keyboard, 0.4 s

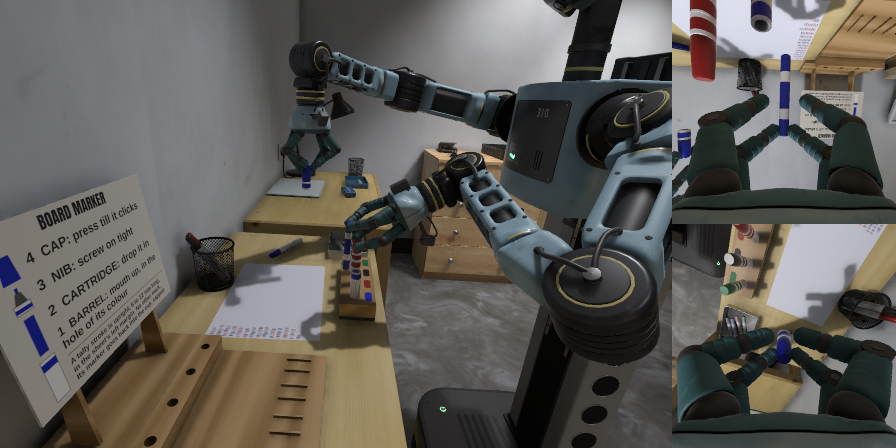R -53 150 766, 0 100 0, -92 0 -38, 16, tips 19 -16 109, 19 16 109, -19 14 130, -19 -14 129. L 47 230 595, -87 50 -4, 4 0 -100, 30, tips 19 23 131, 19 -23 131, -19 -11 128, -19 11 128. Base. Camera 415, 2 34 94, 100 -4 0

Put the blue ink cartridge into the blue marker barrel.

L> d14 f9 w14 q1 x1
